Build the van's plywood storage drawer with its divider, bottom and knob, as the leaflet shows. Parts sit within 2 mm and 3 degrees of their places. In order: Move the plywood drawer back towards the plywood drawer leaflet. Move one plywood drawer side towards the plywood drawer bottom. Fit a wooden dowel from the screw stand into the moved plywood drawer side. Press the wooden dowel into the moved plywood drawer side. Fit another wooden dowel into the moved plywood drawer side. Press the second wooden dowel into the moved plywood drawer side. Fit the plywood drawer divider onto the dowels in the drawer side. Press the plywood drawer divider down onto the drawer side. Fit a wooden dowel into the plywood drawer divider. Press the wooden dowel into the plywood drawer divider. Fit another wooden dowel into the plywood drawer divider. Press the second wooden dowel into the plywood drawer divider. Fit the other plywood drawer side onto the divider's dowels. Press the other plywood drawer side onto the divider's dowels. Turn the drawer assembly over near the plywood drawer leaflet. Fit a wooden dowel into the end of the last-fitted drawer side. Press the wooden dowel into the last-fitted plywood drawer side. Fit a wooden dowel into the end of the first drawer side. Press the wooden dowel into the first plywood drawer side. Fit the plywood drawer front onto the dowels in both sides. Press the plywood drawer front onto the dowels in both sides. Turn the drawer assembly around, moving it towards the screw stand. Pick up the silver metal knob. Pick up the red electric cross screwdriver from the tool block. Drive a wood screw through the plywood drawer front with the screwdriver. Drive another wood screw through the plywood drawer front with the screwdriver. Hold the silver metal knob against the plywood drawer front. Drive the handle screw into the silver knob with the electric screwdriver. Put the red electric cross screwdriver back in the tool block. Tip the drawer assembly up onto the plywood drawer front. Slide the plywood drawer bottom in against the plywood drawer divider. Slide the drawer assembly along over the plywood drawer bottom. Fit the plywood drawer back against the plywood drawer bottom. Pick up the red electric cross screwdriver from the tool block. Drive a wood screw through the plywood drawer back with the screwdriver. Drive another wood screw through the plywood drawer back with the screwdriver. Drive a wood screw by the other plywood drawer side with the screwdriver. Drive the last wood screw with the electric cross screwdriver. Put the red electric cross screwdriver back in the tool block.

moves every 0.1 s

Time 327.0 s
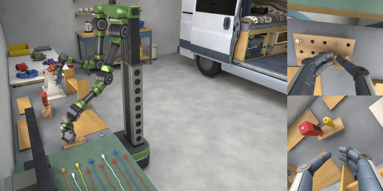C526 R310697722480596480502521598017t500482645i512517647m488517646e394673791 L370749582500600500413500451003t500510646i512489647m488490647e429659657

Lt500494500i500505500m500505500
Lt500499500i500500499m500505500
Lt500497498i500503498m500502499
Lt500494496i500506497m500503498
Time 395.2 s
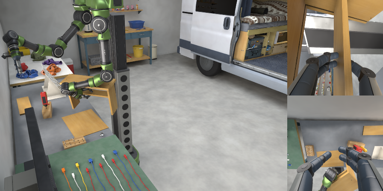C526 R286635630500600500443500582017t500482646i512516647m488517647e327618703 L390704694571510569491599495008t500525647i512501642m488499641e434654663

L485494497498487500500
L486495496498488501500
L487496496498488500500
L487495496498487500500
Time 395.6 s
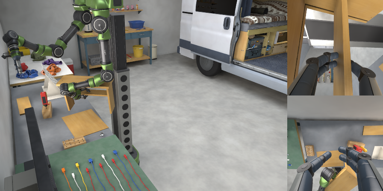C526 R286635630500600500443500582017t500482646i512516647m488517647e327618703 L385703693561511578491599493008t500525647i512500642m488499641e434654664

L486495497498487500500
L486495497498487500500
L486495497498487500500
L486495496498487500500
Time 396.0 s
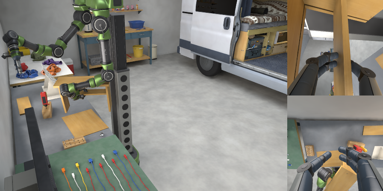C526 R286635630500600500443500582017t500482646i512516647m488517647e327618703 L379702691546512588493599490008t500525647i512500642m488499641e435654664

L486494496498487501500
L486495496498487501500
L486495496498487500500
L487495497498487500500
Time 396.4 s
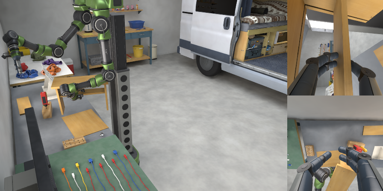C526 R286635630500600500443500582017t500482646i512516647m488517647e327618703 L373702689531514594495599487008t500525647i512500642m488499641e436654665

L486494497498487500500
L487494496498488500500
L486495496498488500500
L486495496498487500500
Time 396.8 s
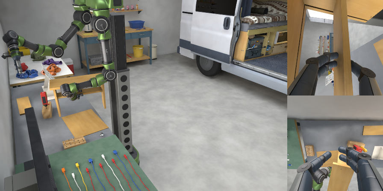C526 R286635630500600500443500582017t500482646i512516647m488517647e327618703 L368701688516515597497599485008t500525647i512500642m488499641e438654666

L486495496498487500500
L486494496498487499500
L487495496498487499500
L487495496498487499500
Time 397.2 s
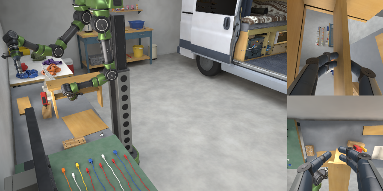C526 R286635630500600500443500582017t500482646i512516647m488517647e327618703 L362700686501517599500599483008t500525647i512500642m488500641e439654667

L487495495498487499500
L486494494498487500500
L486494494498487500500
L487494494498488499500
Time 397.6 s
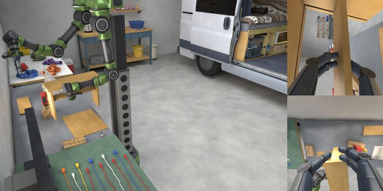C526 R286635630500600500443500582017t500482646i512516647m488517647e327618703 L357699684485519597504598482008t500525647i512500642m488499641e441654668

L489495495499489499500
L493496497499493499500
L497496499499496500500
L499496500
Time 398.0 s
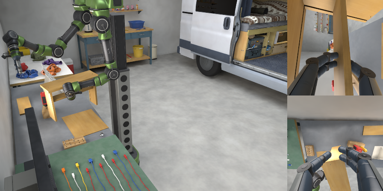C526 R286635630500600500443500582017t500482646i512516647m488517647e327618703 L354699683477519595506598482008t500525647i512500642m488500641e443653669

hold
hold
L501497501499500499500i500522484m500520487
hold
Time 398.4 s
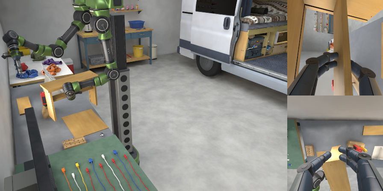C526 R286635630500600500443500582017t500482646i512516647m488517647e327618703 L354699683477520595506598481008t500525647i512500642m488500641e443653669

hold
hold
L497495494499495500500
L493493487499490500500
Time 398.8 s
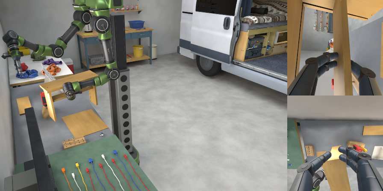C526 R286635630500600500443500582017t500482646i512516647m488517647e327618703 L353699681474520594507598481008t500525647i512500641m488500641e443653669

L490491482498485500500
L490490480498483499500
L490490479498483499500
L490491479499483499500
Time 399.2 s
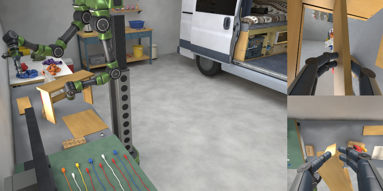C526 R286635630500600500443500582017t500482646i512516647m488517647e327618703 L349696674456522587512598482008t500525647i512500642m488500641e445653672

L490491479499483499500
L490491479498483499500
L491491478498483499500
L491491477498483499500
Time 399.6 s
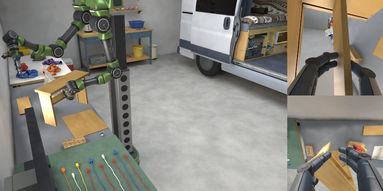C526 R286635630500600500443500582017t500482646i512516647m488517647e327618703 L345695667441523577516597483008t500525647i512500642m488500641e447652674

L492491475499482499500
L494490473499482499500
L496489471500483499500
L497488469500483499500
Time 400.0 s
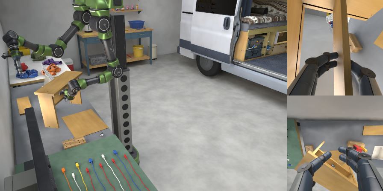C526 R286635630500600500443500582017t500482646i512516647m488517647e327618703 L342692655424524561521597487008t500525647i512500642m488500641e448651677

L497489467500483499500
L498489466499483500500
L498491468499483500500i500522486
L497493471499483500500
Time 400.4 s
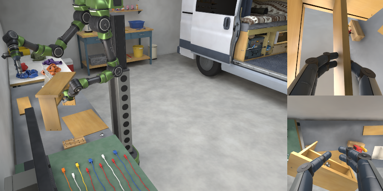C526 R286635630500600500443500582017t500482646i512516647m488517647e327618703 L340690642413525543523597491008t500525647i512500642m488500641e447651680

L495497475500482500500
L493501480500483500500
L491507485500483500500
L489512490500483500500
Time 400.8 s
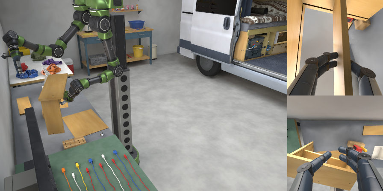C526 R286635630500600500443500582017t500482646i512516647m488517647e327618703 L337692634406524524524597497008t500525647i512500642m488500641e448651681

L486518496500483500500
L484522501499483499500
L483524505499484499500
L483523507499485500500
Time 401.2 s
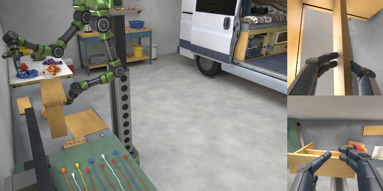C526 R286635630500600500443500582017t500482646i512516647m488517647e327618703 L331701633403525504525597501008t500525647i512500642m488500641e451651678

L485520507500487500500
L488516507500490500500
L492509505500494500500
L497503504
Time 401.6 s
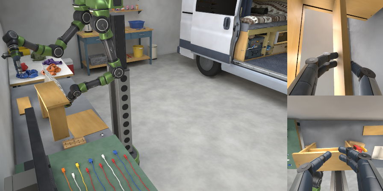C526 R286635630500600500443500582017t500482646i512516647m488517647e327618703 L327707635403525493524597504008t500525647i512500642m488500641e451651673

L499498503499499500500
L501497502
hold
hold
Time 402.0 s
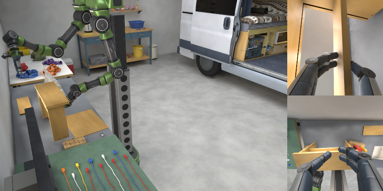C526 R286635630500600500443500582017t500482646i512516647m488517647e327618703 L326708635403524492524597504008t500524647i512500642m488500641e451651673

hold
L501504502
L501512502
L502516502
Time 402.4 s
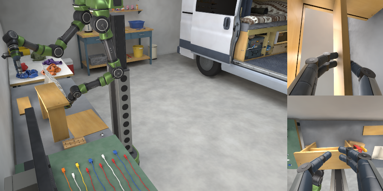C526 R286635630500600500443500582017t500482646i512516647m488517647e327618703 L326711635403524492524597504008t500524647i512500642m488500641e451651672

L502514501499500500500
L502510501
L502507501
L501505502
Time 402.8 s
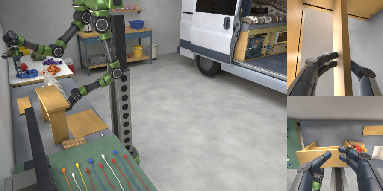C526 R286635630500600500443500582017t500482646i512516647m488517647e327618703 L326716635403524492524597503008t500524647i512500642m488499641e449652672

L501503502500500499500
L502502502
L502501502
Lt500449466i500524485
hold
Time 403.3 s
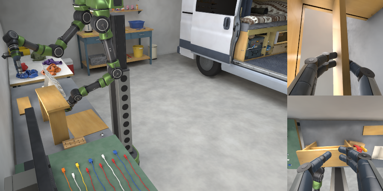C526 R286635630500600500443500582017t500482646i512516647m488517647e327618703 L326717635403524492524597503008t500522647i512498642m488498641e449652672

Li500526484m500523486
L501502502t500460478i500520489m500518490
Lt500485495i500507497m500507497
Lt500501500i500499500m500499500
Lt500503500i500499500m500498500
